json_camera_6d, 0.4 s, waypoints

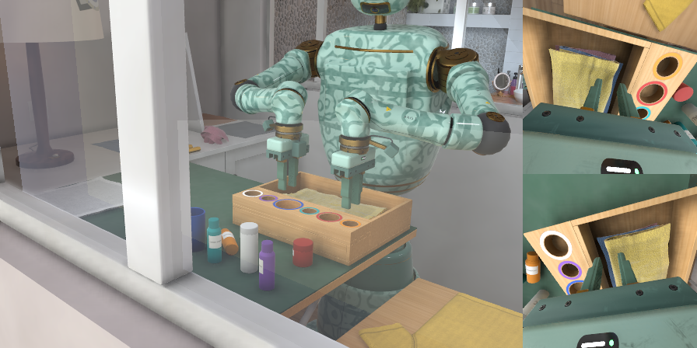R 65 23 1351, -1 95 30, 67 -22 71, 29. L 205 62 1233, -1 95 31, -67 22 -71, 29. Base. Camera 517, 1 -95 -30
{"right": {"position": [0.065, 0.023, 1.351], "rotation": [-0.745, -0.204, 0.636, 0.668, -0.216, 0.712], "gripper": 0.029}, "left": {"position": [0.205, 0.062, 1.233], "rotation": [0.744, 0.211, -0.634, -0.668, 0.223, -0.710], "gripper": 0.029}, "base": [0.000, 0.000, 0.000]}

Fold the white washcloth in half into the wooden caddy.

{"right": {"position": [0.048, -0.008, 1.354], "rotation": [-0.746, -0.205, 0.634, 0.666, -0.224, 0.711], "gripper": 0.037}, "left": {"position": [0.187, 0.032, 1.237], "rotation": [0.744, 0.204, -0.637, -0.669, 0.224, -0.709], "gripper": 0.037}, "base": [0.000, 0.000, 0.000]}
